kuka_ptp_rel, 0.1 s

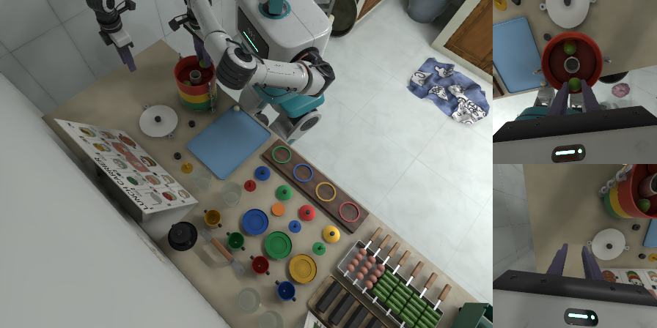R joints 114 31 -106 75 111 -93 30, 540 -200 178, 0 0 -100, -20 98 0, 36. L joints 119 -2 -89 98 -61 86 112, 293 -87 184, 0 0 -100, 23 -97 0, 31. Torso joints 279. Base. Camera 568 676 1045, -23 -34 -91, -88 48 4

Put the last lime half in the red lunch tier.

L: PTP_REL {A1 -0.90, A2 -0.13, A3 -1.11, A4 0.85, A5 -1.11, A6 -1.28, A7 0.47}
L: GRIP(28.1)
